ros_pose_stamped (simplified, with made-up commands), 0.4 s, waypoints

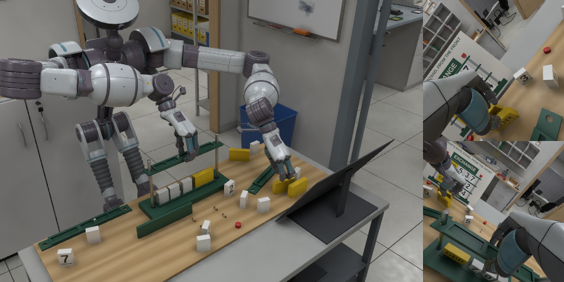R 638 1 211, 0 0 -100, 100 3 0, 35, tips 21 29 154, 30 85 155, 5 85 155. L 837 293 107, 6 24 -97, -98 20 -1, 26, tips 21 -35 153, 30 -82 155, 5 -81 154. Base. Camera 1683 -665 988, -69 52 -51, 60 80 0
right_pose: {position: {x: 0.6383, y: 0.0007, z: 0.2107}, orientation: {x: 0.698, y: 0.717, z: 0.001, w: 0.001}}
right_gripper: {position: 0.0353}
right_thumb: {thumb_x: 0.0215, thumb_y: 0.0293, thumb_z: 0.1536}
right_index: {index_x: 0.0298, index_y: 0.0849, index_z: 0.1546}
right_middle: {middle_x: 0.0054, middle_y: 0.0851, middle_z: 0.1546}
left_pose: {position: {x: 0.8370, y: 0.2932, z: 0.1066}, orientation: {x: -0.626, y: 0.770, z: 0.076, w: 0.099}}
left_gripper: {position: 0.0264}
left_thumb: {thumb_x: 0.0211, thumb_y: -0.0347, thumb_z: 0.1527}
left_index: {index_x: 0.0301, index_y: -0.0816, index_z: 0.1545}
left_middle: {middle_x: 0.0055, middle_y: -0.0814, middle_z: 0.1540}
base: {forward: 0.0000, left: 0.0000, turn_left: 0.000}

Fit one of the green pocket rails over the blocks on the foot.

right_pose: {position: {x: 0.6379, y: 0.0010, z: 0.1392}, orientation: {x: 0.699, y: 0.715, z: 0.001, w: 0.001}}
right_gripper: {position: 0.0206}
right_thumb: {thumb_x: 0.0217, thumb_y: 0.0411, thumb_z: 0.1515}
right_index: {index_x: 0.0297, index_y: 0.0791, index_z: 0.1533}
right_middle: {middle_x: 0.0055, middle_y: 0.0812, middle_z: 0.1535}
left_pose: {position: {x: 0.8369, y: 0.2935, z: 0.1068}, orientation: {x: -0.626, y: 0.770, z: 0.075, w: 0.098}}
left_gripper: {position: 0.0266}
left_thumb: {thumb_x: 0.0213, thumb_y: -0.0352, thumb_z: 0.1529}
left_index: {index_x: 0.0301, index_y: -0.0809, index_z: 0.1545}
left_middle: {middle_x: 0.0055, middle_y: -0.0812, middle_z: 0.1540}
base: {forward: -0.0001, left: 0.0000, turn_left: 0.000}
